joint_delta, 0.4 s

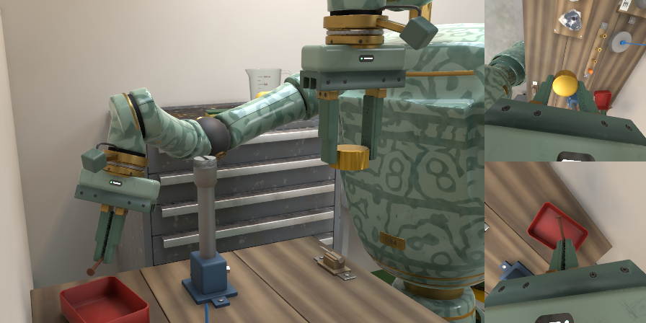R joints 81 13 -49 67 82 -112 -156, 696 -112 95, 34 10 -94, 73 -65 20, 3. L joints 143 36 -111 98 156 -109 166, 499 178 271, 1 -1 -100, 97 -26 1, 44. Torso joints 225. Base. Camera 940 560 394, -58 -78 -23, -80 60 -1

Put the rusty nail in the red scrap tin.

R485488488486454541502497 L500500500500501500500490 B500500500
